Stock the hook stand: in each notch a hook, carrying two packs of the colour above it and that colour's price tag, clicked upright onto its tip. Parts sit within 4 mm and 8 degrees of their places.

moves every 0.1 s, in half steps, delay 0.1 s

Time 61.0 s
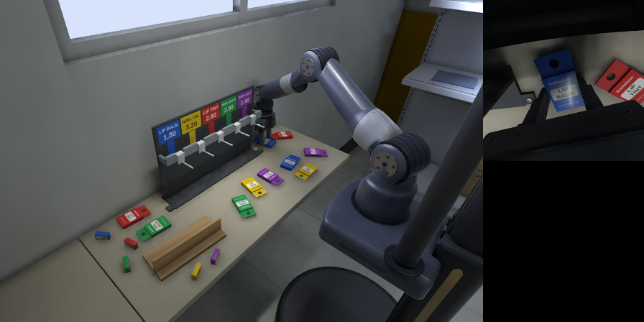C536 R531682531510599494553500585049e562573477

R532486469502506507500
R536482455506510512500
R533476439509514517500
R525472430509518520500
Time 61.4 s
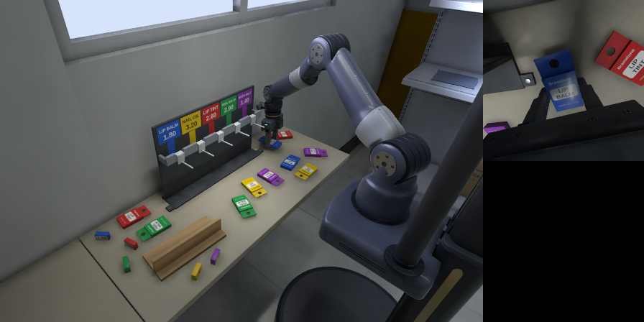C536 R538678523502600497557501582049e567563473

R514468424513522523500
R506466415516524525500
R494466408519522525500
R482468404521520525500
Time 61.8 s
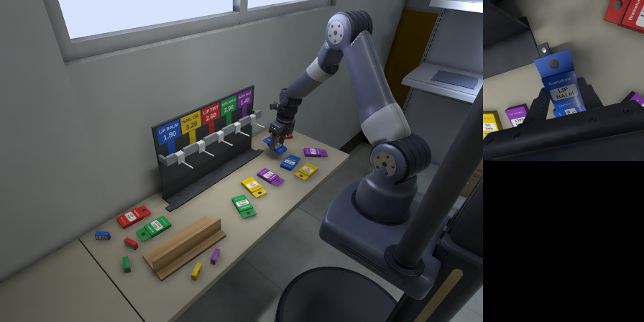C536 R540671506485598509570504572049e573546462

R471468398524518524500
R461468398527512524500
R450470399527506521500
R442474400528500520500
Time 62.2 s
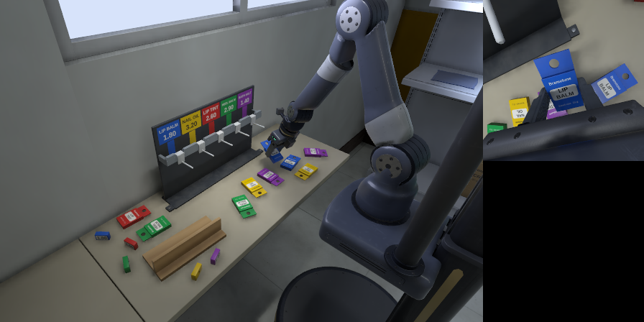C536 R533665484470590530577504564049e573534445

R430474401528494520500
R425474405528490520500
R420478408528488520500
R416480410527486521500
